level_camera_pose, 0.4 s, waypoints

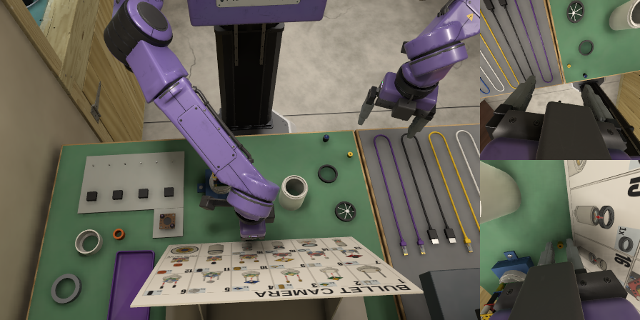R 22 773 230, 0 100 0, 6 0 -100, 26. L 314 622 413, 0 100 0, -94 0 33, 94. Base. Camera 796, 0 89 46, 100 0 0
R506693308500600500506500400026 L578656353500600500406500533094 B500500500

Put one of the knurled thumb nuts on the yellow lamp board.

R505695307500600500505500400026 L578655353
